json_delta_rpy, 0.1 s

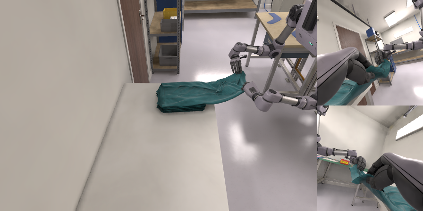R 411 -94 961, -4 80 -60, 36 57 74, 0, tips 14 43 122, 21 55 125, 5 56 126, -11 49 122, -29 50 109. L 414 93 960, -5 -79 -61, -35 59 -73, 0, tips 14 -40 123, 21 -54 125, 5 -54 126, -11 -49 122, -28 -49 109. Base. Camera 1007 1216 1868, 2 -74 -67, -100 3 -6

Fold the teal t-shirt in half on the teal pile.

{"right": {"position": {"x": 4.5, "y": 0.5, "z": 5.7}, "rotation": {"roll": 0.1, "pitch": 3.2, "yaw": -0.2}}, "left": {"position": {"x": 5.0, "y": 0.3, "z": 6.0}, "rotation": {"roll": -0.1, "pitch": 2.9, "yaw": 0.0}}}
